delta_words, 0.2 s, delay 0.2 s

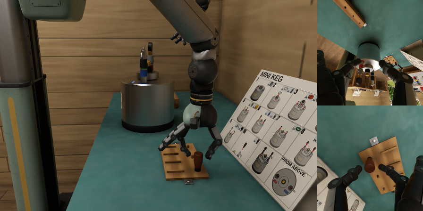R 113 324 646, 0 100 1, -96 -1 26, 39, tips 0 -29 145, 23 102 129, 0 28 146, -23 103 129. L 158 41 1297, -29 89 -34, 76 0 -65, 42, tips 0 31 145, 23 -102 129, 0 -29 147, -23 -101 131. Base. Camera 388, 0 28 96, 100 0 0

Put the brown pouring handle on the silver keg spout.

R down 6 tipaway 0 close 1t500501500i500500500m500499500r500500500 L right 0 open 1t500501500i500500500r500498498 B500500500
